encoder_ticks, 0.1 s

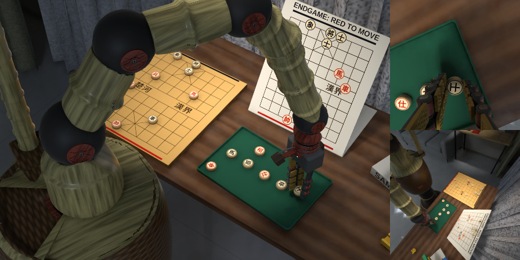R joints 9 34 44 81 1 20 -7, 568 -87 52, 0 0 -100, -5 -100 0, 27. Torso joints 363. Base. Camera -164 -852 1449, 32 58 -75, 86 -51 -3
2154,2439,2546,2971,2055,2279,1968,27,363,0,0,2048

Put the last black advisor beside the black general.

2152,2425,2545,2980,2054,2285,1965,0,363,0,0,2048
